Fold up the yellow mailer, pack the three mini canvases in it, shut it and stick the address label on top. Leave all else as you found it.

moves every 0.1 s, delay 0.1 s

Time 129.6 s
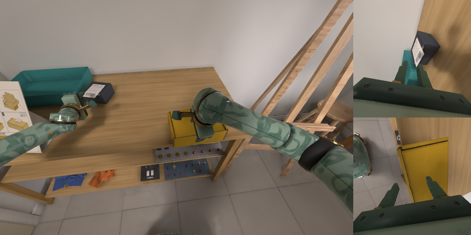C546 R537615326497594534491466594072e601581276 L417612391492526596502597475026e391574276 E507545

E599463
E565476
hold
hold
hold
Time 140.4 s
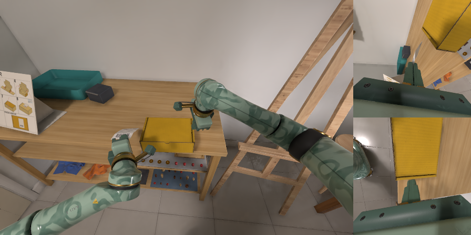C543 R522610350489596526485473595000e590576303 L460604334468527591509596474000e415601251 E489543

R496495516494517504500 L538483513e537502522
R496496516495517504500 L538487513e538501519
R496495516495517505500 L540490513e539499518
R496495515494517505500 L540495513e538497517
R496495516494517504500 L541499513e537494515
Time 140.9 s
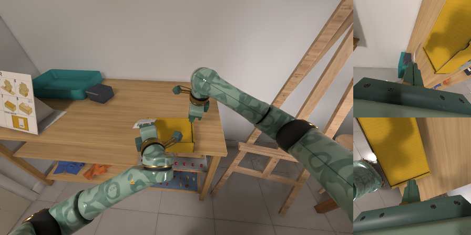C543 R519608359489598518519484597000e583572308 L481598342467527591509596474000e436601262 E489543

R495495516495517504500 L540504513
R495495515495518504500 L539509512
R496496515495517504500 L537515511
R496496514495516504500 L533518511500501499500
R498497509497510502500 L520512506
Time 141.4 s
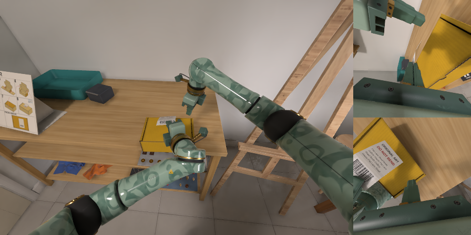C543 R517606368487598511550497587000e574567311 L502604349467527591509596474000e455598267 E489543

L506504501
hold
hold
hold
hold
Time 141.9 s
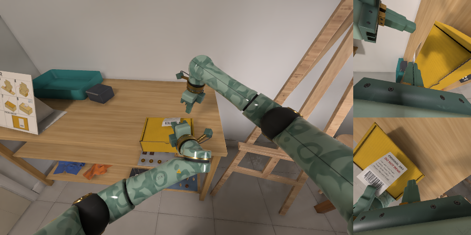C543 R517606369487599511552498585000e573566311 L503605350468527591509596474000e456597267 E489543

R500499500
hold
hold
hold
R489503500 L502512501500498500500
R478508500 L502523502500496500500
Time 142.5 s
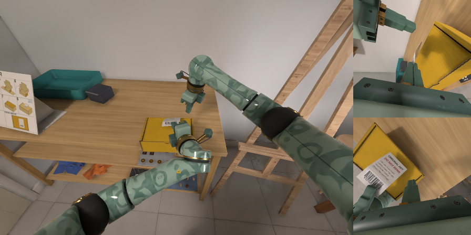C543 R515607369486598511552498586000e571566311 L504607350467527590510596474000e457597267 E489543

R473510500 L501524501500497500500e509500499
R472509499 L500520499e504500500
R473508499 L500517499
R475510499 L500515499
R484520500 L500510499
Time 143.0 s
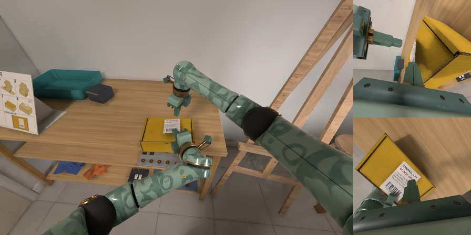C543 R501612369487599511552498586000e558566311 L504618350465527589510596475000e460598266 E489543

R495528500
R500525499
R501516499
R501511499
R500508500
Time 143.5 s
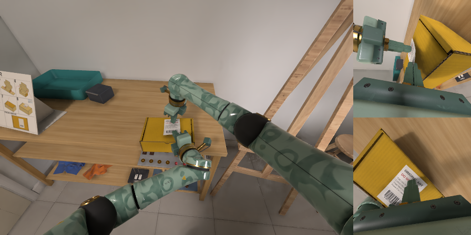C543 R500623369487598511552497586000e556570309 L504619350465527589510596475000e460598266 E489543

R500507500
hold
hold
hold
hold
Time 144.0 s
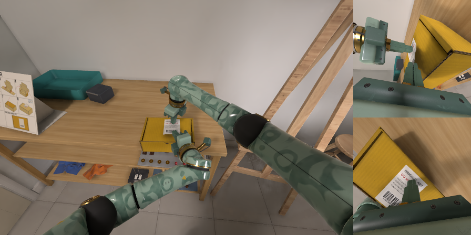C543 R499623369487598511552497586000e555570309 L504619351465527590510596475001e460598266 E489543

Le498495506
L500499500500499499519e496492510
L500498500e498494507
L501497499e499500501
L502497494e500504496
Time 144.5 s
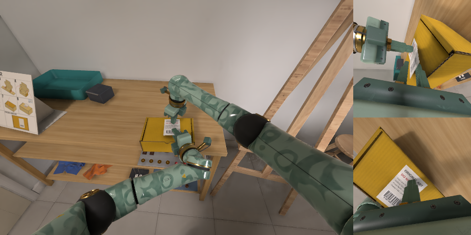C543 R500623369487598511552497586000e556570310 L504618350464527589510596475020e459596269 E489543

L504497488
L506498485
L507498483
L509494478
L512489470
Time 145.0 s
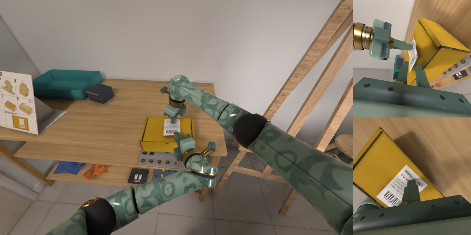C543 R500623369487598511552497586000e556570310 L508616341464528589511596475020e460600264 E489543

R500500498 L515483464
R500494494 L516480461
R500491487 L511485471
R500494480 L505492486e504501496
R500501482
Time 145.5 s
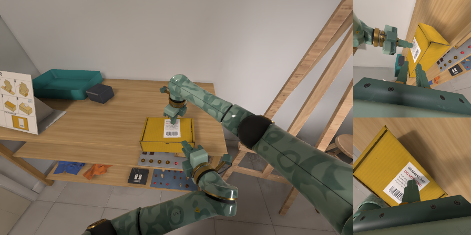C543 R499621364486598511552497585000e560573309 L514609326464528589511596475020e464605256 E489543

R500506487 L500500501500500501500
R500508492
R500509496
R500502497
R499493494
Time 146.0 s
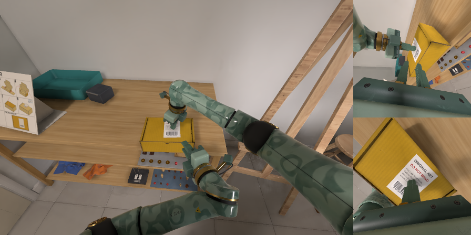C543 R500624360486598511552498586000e563575308 L514609326464527589510596475020e464605256 E489543

R499491488
R500494480
R500500479
R499504484
R500508491
